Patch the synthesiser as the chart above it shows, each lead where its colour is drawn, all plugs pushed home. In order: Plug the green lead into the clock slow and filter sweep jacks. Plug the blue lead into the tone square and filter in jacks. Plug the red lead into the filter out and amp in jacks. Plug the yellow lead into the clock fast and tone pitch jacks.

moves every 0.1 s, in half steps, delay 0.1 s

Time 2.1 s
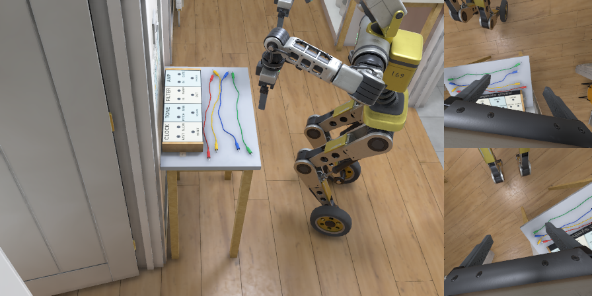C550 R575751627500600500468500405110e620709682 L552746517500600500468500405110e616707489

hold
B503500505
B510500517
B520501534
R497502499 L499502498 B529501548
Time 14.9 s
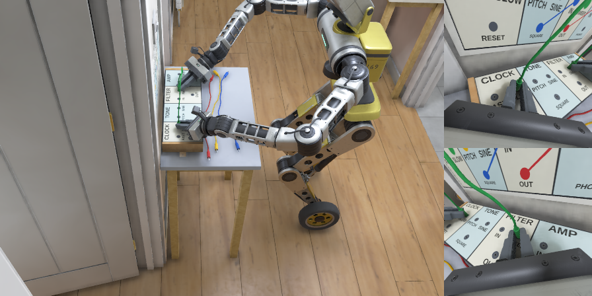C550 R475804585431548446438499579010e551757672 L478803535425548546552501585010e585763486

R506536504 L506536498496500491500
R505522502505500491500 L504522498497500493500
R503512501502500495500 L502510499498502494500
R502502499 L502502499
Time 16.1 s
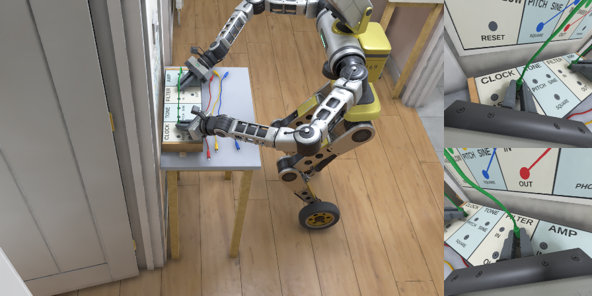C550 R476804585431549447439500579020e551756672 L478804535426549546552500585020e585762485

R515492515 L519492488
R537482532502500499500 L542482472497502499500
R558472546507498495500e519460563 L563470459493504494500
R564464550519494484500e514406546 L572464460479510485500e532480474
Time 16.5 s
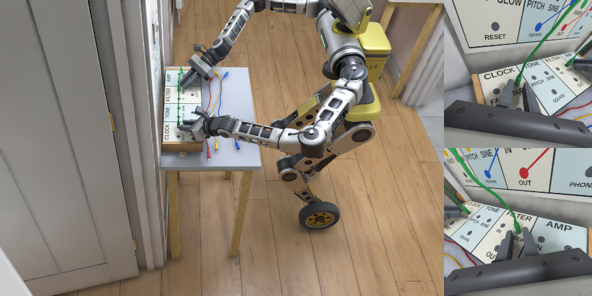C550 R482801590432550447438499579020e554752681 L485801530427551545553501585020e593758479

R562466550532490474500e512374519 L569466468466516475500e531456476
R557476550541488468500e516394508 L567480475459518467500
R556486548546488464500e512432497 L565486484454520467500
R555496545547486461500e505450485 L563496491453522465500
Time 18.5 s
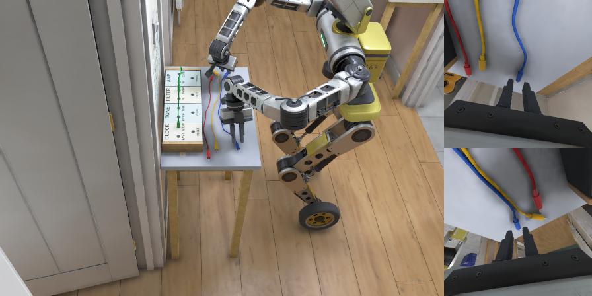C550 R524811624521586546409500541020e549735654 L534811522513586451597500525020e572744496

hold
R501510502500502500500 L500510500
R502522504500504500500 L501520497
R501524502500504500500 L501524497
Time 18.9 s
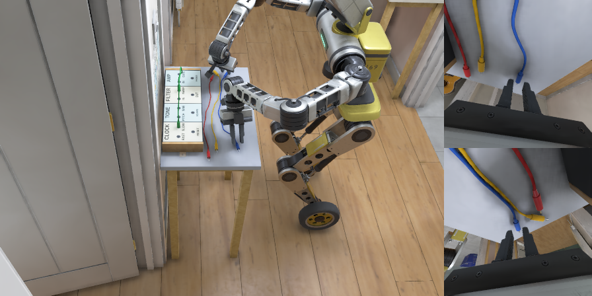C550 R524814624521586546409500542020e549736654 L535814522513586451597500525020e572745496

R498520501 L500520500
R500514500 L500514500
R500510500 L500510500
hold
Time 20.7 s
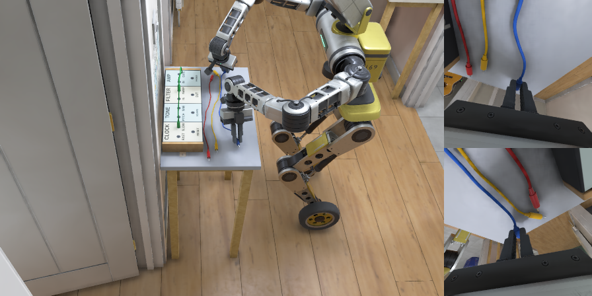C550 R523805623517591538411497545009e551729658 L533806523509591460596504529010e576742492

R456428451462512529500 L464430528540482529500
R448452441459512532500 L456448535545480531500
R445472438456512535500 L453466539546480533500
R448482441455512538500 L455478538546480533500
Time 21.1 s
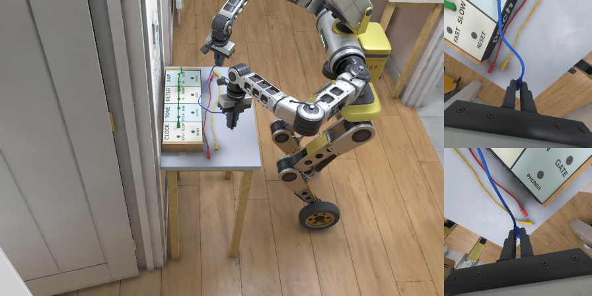C550 R512793611496600508417492555009e553723666 L524794530489599491588514546010e583740486

R449486443455512538500 L456484535546478533500
R451486444455512538500 L455486533546478533500
R452488446454514536500 L455488533546480533500
R452488446454514536500 L458488535546480533500e532518478
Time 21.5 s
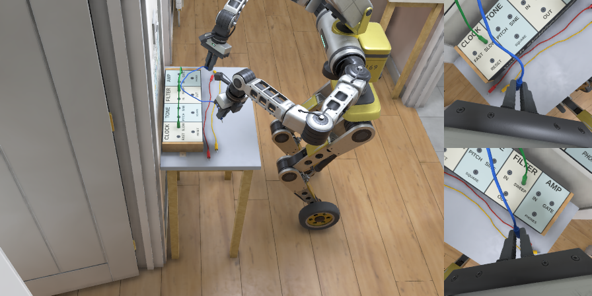C550 R501790598467591476426491566009e554724673 L514790538463591521575515565010e590745480

R452490446455514538500 L458490535546480533500
R449494443457512537500 L456492535546480533500
R445498440458512535500 L451496538544480534500
R439506434459510532500 L441504541543480532500
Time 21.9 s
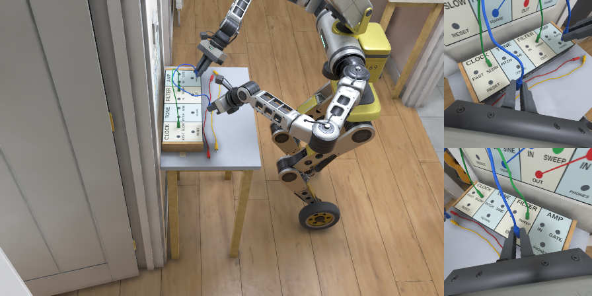C550 R490788586442567453435496575009e553731673 L504789546438567541560508580010e594750478

R434516434465508530500 L436514545540482529500
R439536447479506517500 L441532541525490518500
R450548462e486552445 L453544532
R470540480499502503500e495528461 L471538518e481516516
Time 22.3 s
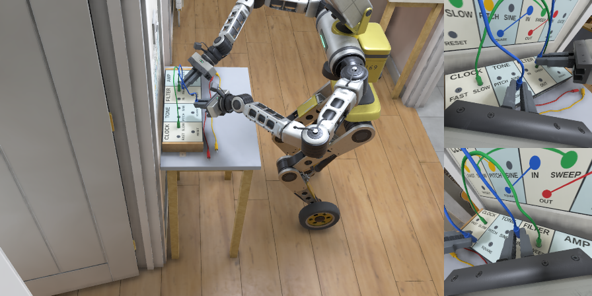C550 R477794574432549445438501578009e549747664 L492795554426549547553499585010e587759483

R491526493 L490524506
R498512501 L500510500
hold
L500500500
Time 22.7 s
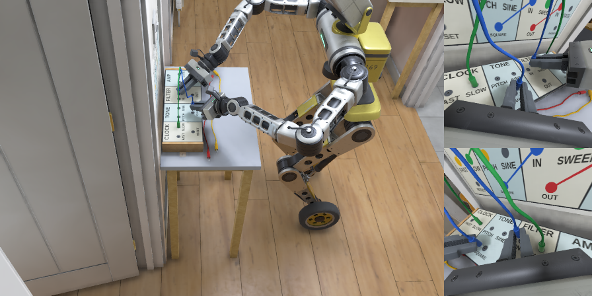C550 R476798573432549446438500579009e549749662 L491798555426549546553500585010e586760484

hold
hold
hold
hold
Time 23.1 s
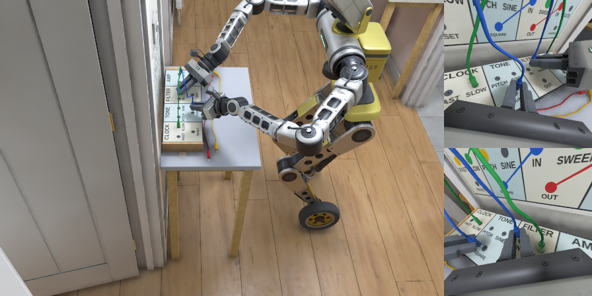C550 R476798573432549446438500579009e549749662 L491798555426549546553500585010e586760484

hold
R502504499 L500504500
R503506501 L502506499
R501508502 L502508499
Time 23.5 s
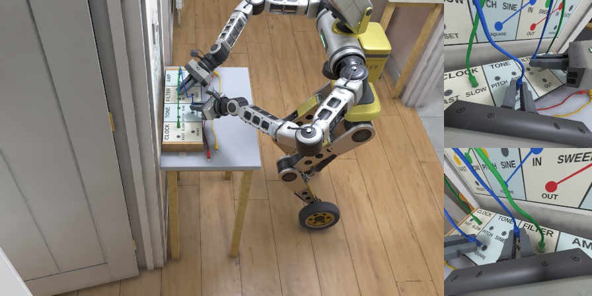C550 R476799573432549446438500579009e549750662 L491799555426549546553500585010e586761484

R501510502 L502508499
R500512500 L500510500
R500510500 L500510500
R500508500 L500510500
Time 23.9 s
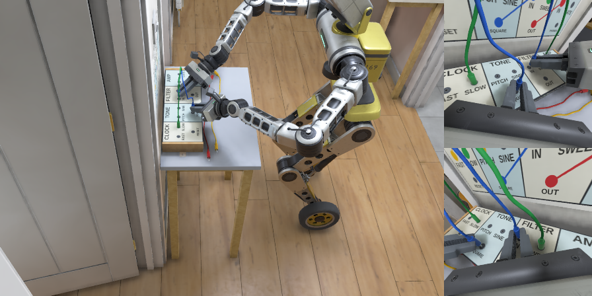C550 R476801573431549446438500579009e549752662 L491801555426549546553500585010e586762484

R500508500 L500508500
hold
hold
R502514499 L500516500
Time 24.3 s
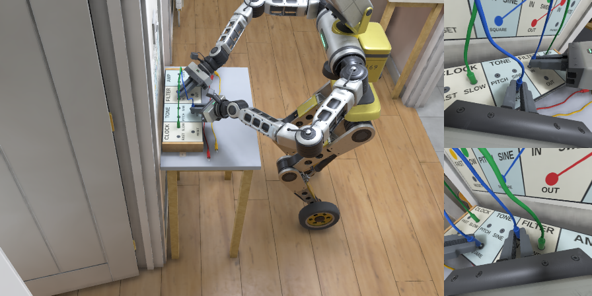C550 R476801573431549446438500579009e549753662 L491801555426549546553500585010e587762484

R503526501501500497500 L502526499
R503534503503500497500 L504536498498500496500
R506538504504500494500 L506542498495500493500
R506542504505500491500 L506548498494500490500
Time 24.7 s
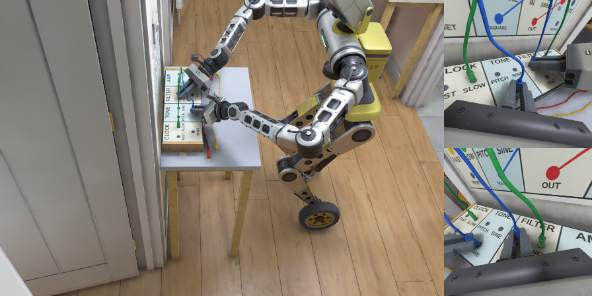C550 R476804573431548446438500579009e549756661 L491803555425547547553501585010e587764485

R507548506507500491500 L506554498
L507548497
R507546506 L507546497
R506536504505500491500 L506536498
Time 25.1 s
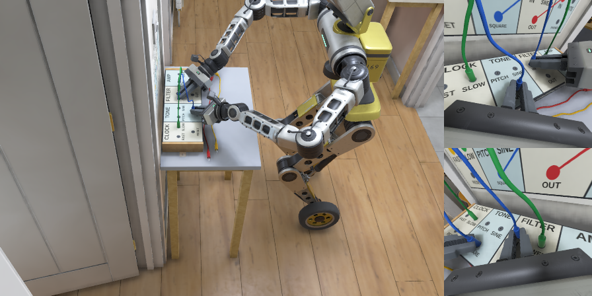C550 R476804573431548446438499579009e549756661 L491804555425547547553501585010e587765485

R503522503503500492500e499490498 L502522499496498491500
R503512501502500495500e499482498 L502510499500498494500
R503502501e497488497 L500502500500500496500
R503500501e497496499 L501500502
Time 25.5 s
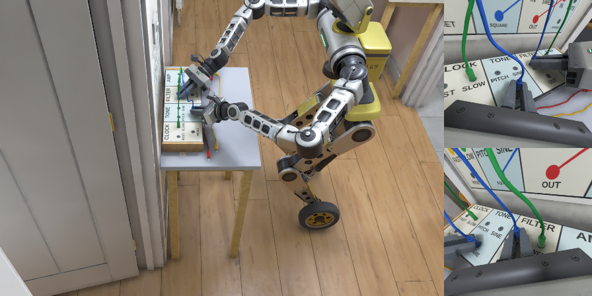C550 R476804573431549446438500579009e549755661 L491804555426549546553500585010e587765485

R503500501502500499500e501492502
Re499494498
hold
hold
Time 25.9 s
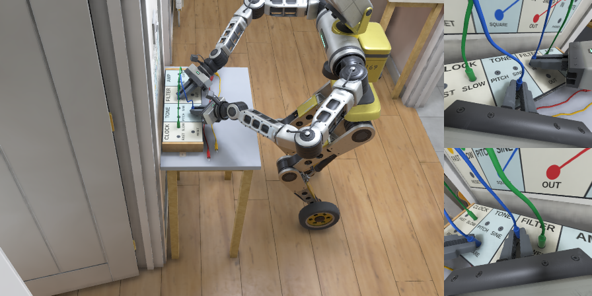C550 R476804573431549446438500579009e549754661 L491804555426549546553500585010e587764485

hold
R500500500500500500511 L500498500500500500510
L500498500500500500505
R507498506 L507498495
R518492512 L518496486
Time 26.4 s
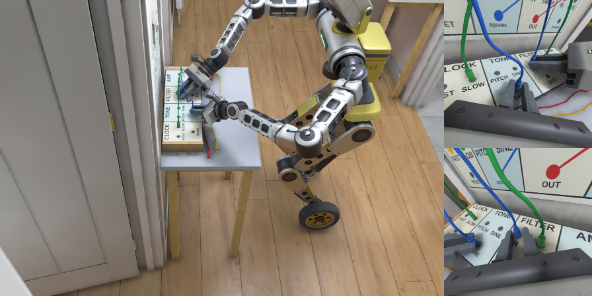C550 R477804573431549446438500579020e549754662 L491803555426549546553500585015e587764484

R540480529502500499500 L541484473497500499500
R558470546507498495500 L559472461492502497500e549462461
R557466550521490487500 L558466457479508491500
R549470547535486479500 L547470457463512485500
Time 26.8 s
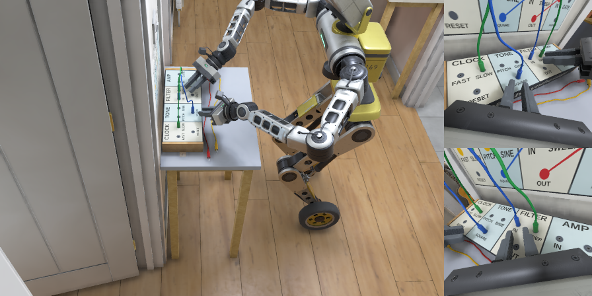C550 R487798582435556448436497577020e551745673 L502798547429555543555505584015e596757477

R539478547541486474500e514386497 L535478458458516481500
R534486547542484472500e512426493 L525486455455516480500
R532492545544482471500 L516492450453516480500
R529496549546480470500 L512496450450516479500
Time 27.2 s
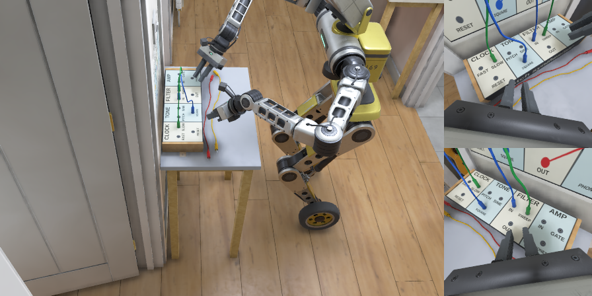C550 R495794592454581464426487566020e553727672 L508794537443577528566523572015e596748476

R529498549548480470500 L507498449448516478500
R528500547547480468500 L506500450448518478500
R527500545547480468500 L506500450448518478500
R525500546548480470500 L506500450448516478500
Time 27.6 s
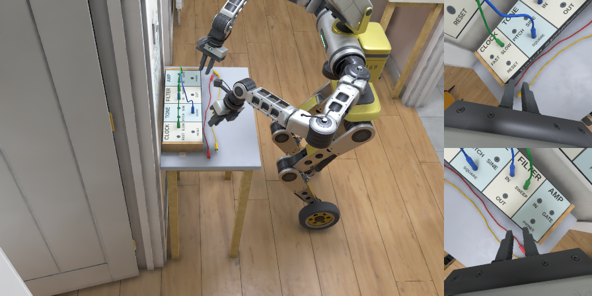C550 R501794603479597491413486548020e553725665 L510794526459591501579535550015e589743481

R524502548551480471500 L504504451448516478500e466472527
R524508548551482471500 L503510449448516478500e465478530
R524520544548482470500 L500522452448516478500
R520538539546482470500 L496540463448516478500
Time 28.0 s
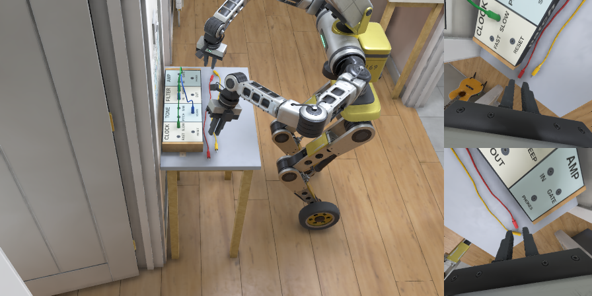C550 R507796613500596527405492530020e551727652 L511796515473591468590535525015e581739487

R515554531541484474500 L491552473456516481500
R507564517530488483500 L488560486471510488500
R502558504516494491500 L490556496484506493500
R500540500 L494538500493502499500
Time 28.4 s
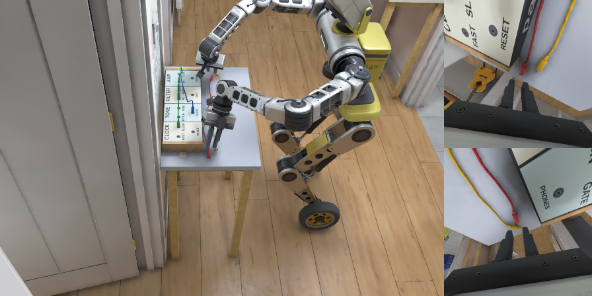C550 R509809617510587549402500520020e550738640 L509808511479583449595529509015e573743494

R500520500 L496518502498500501500
R500506500 L498506501
R500502500500498500500
hold
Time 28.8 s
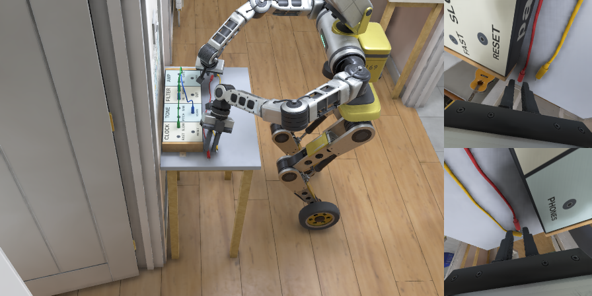C550 R509811617510587549402500520020e550740640 L508811511479583448595529508015e573745495

R500500500500500500500
R500502500 L500504500
R501506502500502500500 L501512497500502500500
R501510502 L500516496
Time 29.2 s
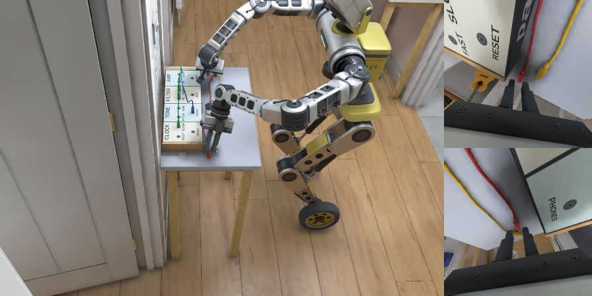C550 R509812618510587549402500520020e550740640 L508812511479583448595529508015e573745495

R501512502500502500500 L499516498
R501512502 L498514501
R501510502 L498512501
R501508502 L500508500500500496500
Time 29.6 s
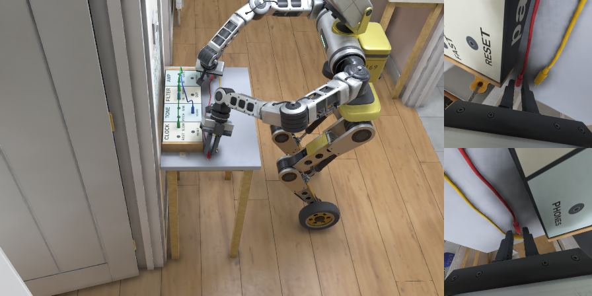C550 R509814618511587549402500521020e550742640 L508815510479583448595529508015e572747496

R501508502 L503506501502500484500
R500508500 L504504500503500475500
R500508500 L504504500502500473500
R500506500 L504504500502500473500
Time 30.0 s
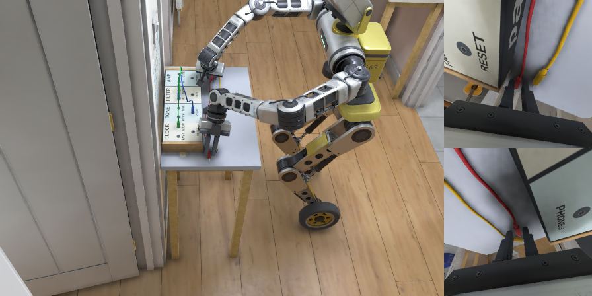C550 R509816618510587549402500521020e550743640 L509816511492586450599514508015e570747499

R500506500 L504502500501500476500
L504502500501500482500
R500502500 L503504501501500491500
R500504500 L500504500
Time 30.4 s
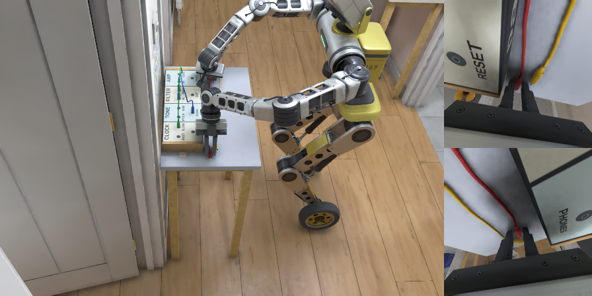C550 R509817618510587549402500521020e550743640 L509817511504587450600500508015e567748503

hold
hold
hold
hold
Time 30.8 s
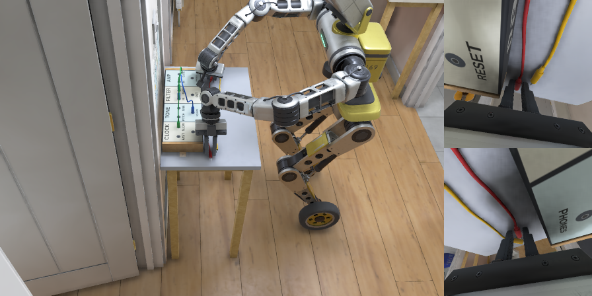C550 R509817618510587549402500521020e550743640 L509817511504587450600500508015e567748503

R500504500500500500480 L500502500500500500485
hold
R498504501
hold
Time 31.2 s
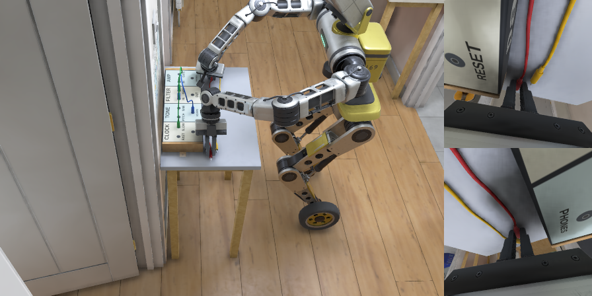C550 R509817618511586549402500521009e550743639 L510817511504587450600500508010e567748503

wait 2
R498496501 L500492500
R498482501498502501500 L503478501503500501500
R496454500490504506500 L507444506509496505500
R494434496481508512500 L511416515519492510500
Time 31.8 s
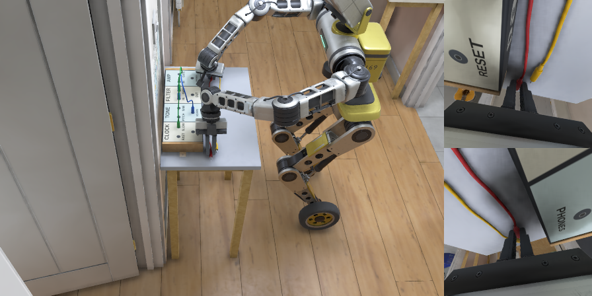C550 R509814618510587548402500522010e550739642 L510813511504587452600501508010e568745501

R489430494471512518500 L504414537530486516500
R481438490462516524500e509438574 L496428558538482519500
R473448487457516526500 L488452572541480522500
R472456484457516526500 L485472575545478525500
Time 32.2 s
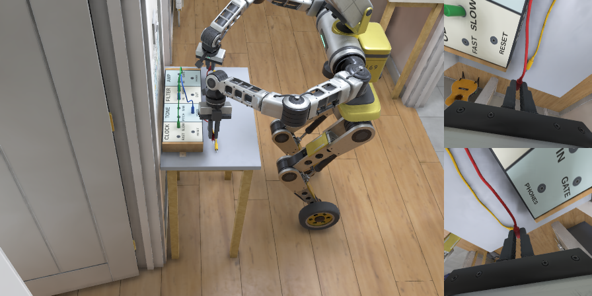C550 R505799616499597525406491533010e551726658 L510796521495596474597510521010e573739495

R469466482457518526500 L485484575547478524500
R469474482457518526500 L484484571547480524500
R468480485459516527500 L483486570547480524500e522512476
R469484482459516527500 L484488567547478524500
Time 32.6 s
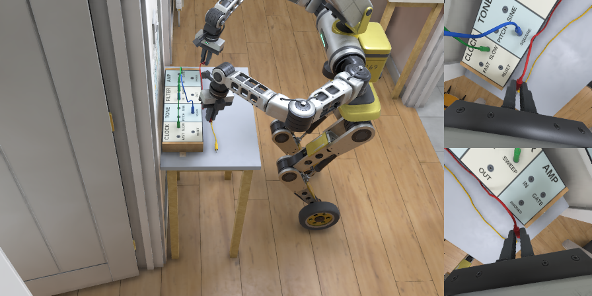C550 R499792613480598493414486549010e555724673 L506792537478597506589517541010e577742491

R469486482457516526500 L488488565547478524500
R468488485457516526500 L488490565546480527500
R468492485458516528500 L487490568546480527500
R467494483458518528500e511512532 L488490570547478524500
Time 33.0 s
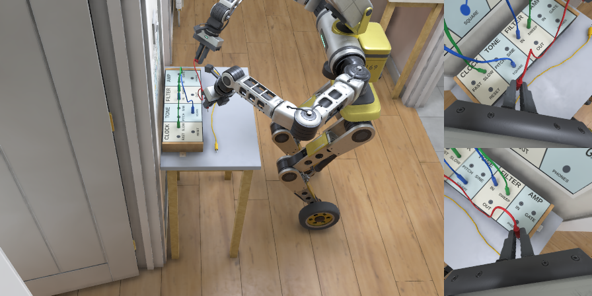C550 R491789609458585467424487564010e558727684 L503789552457584533577516561009e582748486

R466496481458518528500 L485494573544478523500
R463498478459516526500 L480498577542480524500
R457510470462514522500 L466506581540484523500
R451518466466512523500 L455518575535486518500
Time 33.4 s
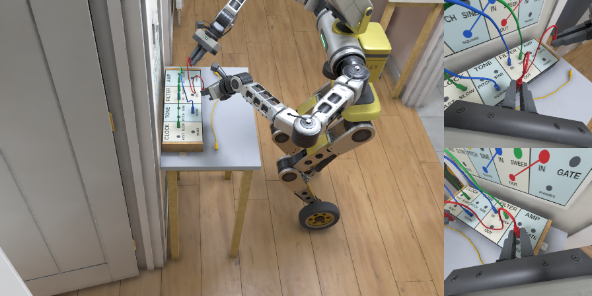C550 R484789604438561450434496575010e557736687 L499788569437560549564506576009e580757488

R455532469480508515500 L452534556522490511500
R462540477 L459544536e470532543
R479532485 L475536517
R493520494 L491524504
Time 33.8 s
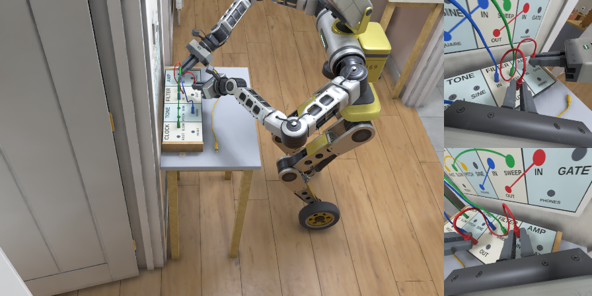C550 R475796598432549446438500579010e554749682 L490796580430549552560499580009e574765496

R500508500
hold
hold
R501504502 L501504497
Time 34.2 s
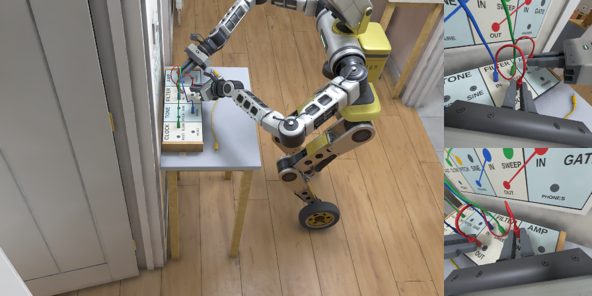C550 R475798598431549446438500579010e554750682 L489798580430549552560500580009e574766497

R502506504 L503506497
R501508502 L503508497
R500508500 L500510500
R500510500 L500512500
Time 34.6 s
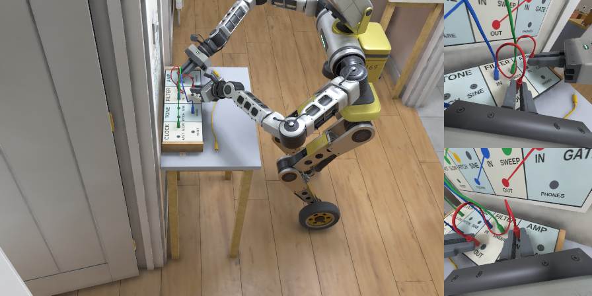C550 R475800598431549446438500579010e554751682 L490799579430549552560500580009e575767496

R500510500 L500510500
R500508500 L500508500
R500506500 L500508500
R500506500
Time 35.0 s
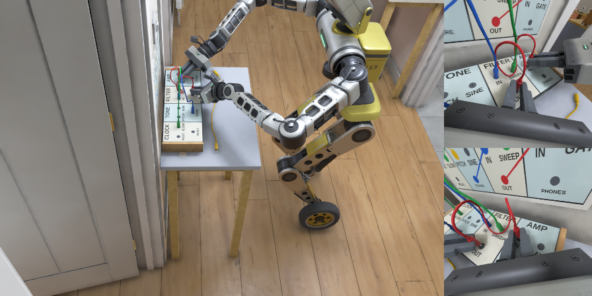C550 R475801598431549446438500579010e554753682 L489801580430549553560500580009e575768497

hold
hold
hold
R503512501 L501514497
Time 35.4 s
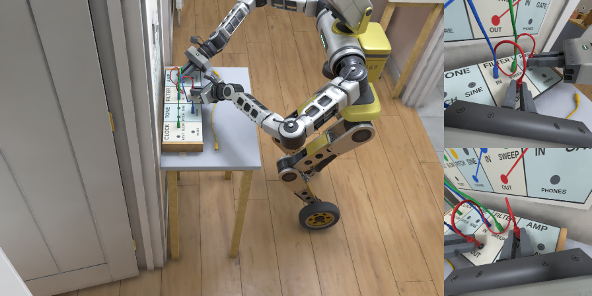C550 R475801598431549446438500579010e554753682 L489801580430549553560500580009e575768497

R503524501501500497500 L501526497
R503534503502500495500 L502534495496500495500
R506538504504500494500e497502493 L504538494495500493500
R507544506505500491500 L506546493494498492500
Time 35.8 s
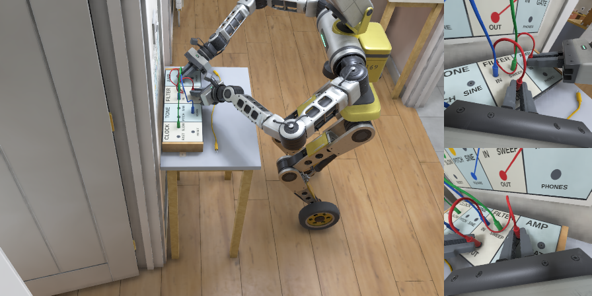C550 R475804598431548446438500579010e554755682 L489804580430548553560500580009e576770497

R509544505 L508546493494498490500
R509546507
R507544506
R506532504505500491500 L504534494494500490500
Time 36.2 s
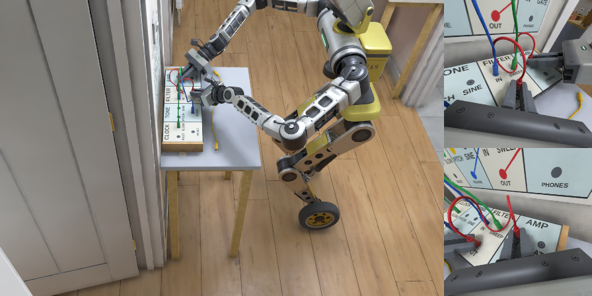C550 R475804598431548446438500579010e554756682 L490804580429547553560500580009e576770497

R503520503503500492500 L502522495494500492500
R503508503502500495500 L503510497496498495500
R503498501 L501500497
R503496501501500497500 L501498497498500496500
